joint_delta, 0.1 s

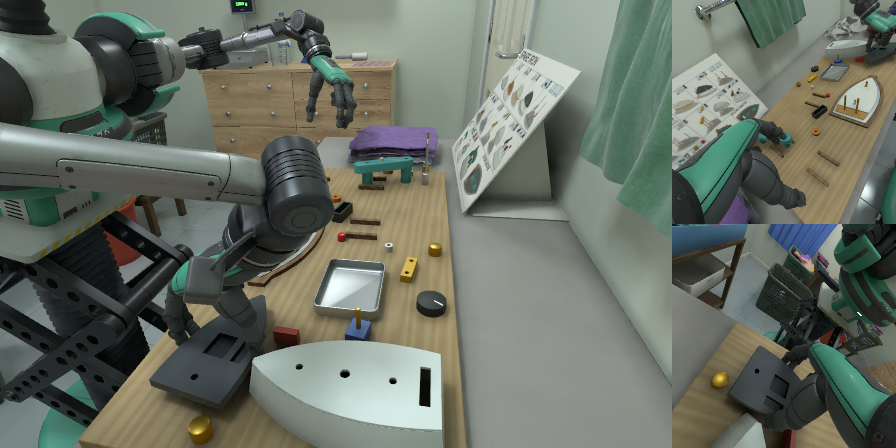R joints 118 45 -120 83 -51 102 40, 464 -258 51, -1 2 -100, -99 15 1, 77, tips 14 1 125, 24 94 126, 6 91 125, -10 43 56, -22 42 51. L joints 105 94 -84 116 112 -63 -5, 453 310 156, -13 -23 -96, -87 49 0, 82, tips 15 2 125, 23 -95 126, 6 -95 125, -10 -40 66, -21 -39 59. Torso joints 175. Base. Camera 669 -533 364, -21 85 -48, 98 21 -4

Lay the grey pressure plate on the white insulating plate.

R516496507506500523500485t502544494i499478500m500477496r500500500l500500501 L500501499500501501499499t500501499i500500500m500500500r500500500l500500500 B500500500
